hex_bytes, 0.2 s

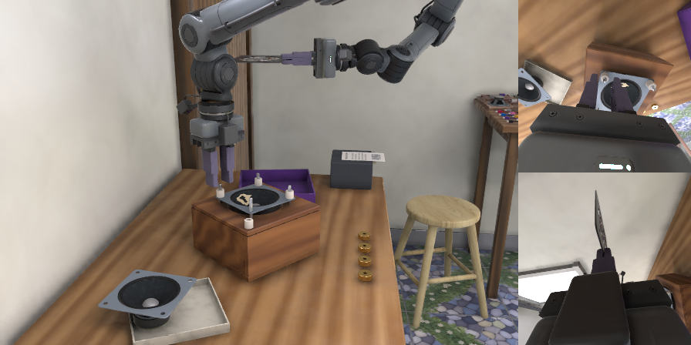R 65 163 1340, -100 0 -6, 0 100 0, 1. L -84 349 979, 0 100 0, 77 0 64, 26. Base. Camera 508, -1 33 94, 100 2 0

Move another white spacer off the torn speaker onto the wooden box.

800800800800800800FEF80980489A800800800B80800800800
